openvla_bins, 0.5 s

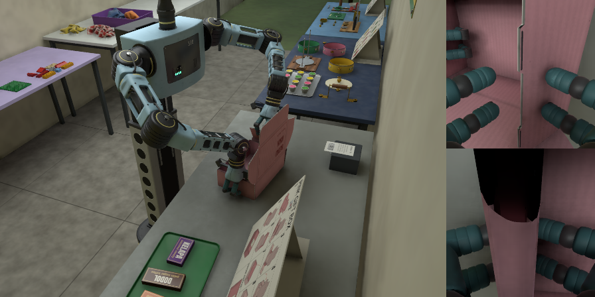R 49 174 1371, -1 86 51, 56 -42 72, 7, tips 19 -6 108, 19 17 107, -19 17 107, -19 -6 107. L 167 -45 1448, -21 95 23, 51 -10 85, 38, tips 19 27 111, 19 -27 112, -19 -27 112, -19 27 111. Base. Camera 919, -3 -82 -57

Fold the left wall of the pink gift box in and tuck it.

128 128 128 128 128 128 12 128 128 128 128 128 128 128 128 128 128 128 128 111 173 129 129 128 129 88 128 129 129 128 128 128 128 128 128 128 129 129 128 128 128
